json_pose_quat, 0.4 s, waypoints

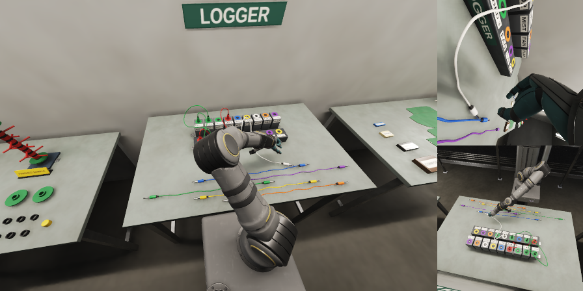R 430 -237 949, -33 -63 -70, 89 -46 0, 13, tips 13 21 104, 13 58 105, 5 36 62. Base. Camera 15 146 1546, 63 -10 -77, -16 -99 0
{"arm": {"position": [0.430, -0.237, 0.949], "rotation": [0.201, 0.789, 0.478, -0.329], "gripper": 0.013, "thumb": [0.013, 0.021, 0.104], "index": [0.013, 0.058, 0.105], "middle": [0.005, 0.036, 0.062]}, "base": [0.000, 0.000, 0.000]}

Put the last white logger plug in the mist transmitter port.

{"arm": {"position": [0.396, -0.273, 0.893], "rotation": [0.216, 0.760, 0.525, -0.317], "gripper": 0.014, "index": [0.012, 0.058, 0.105]}}
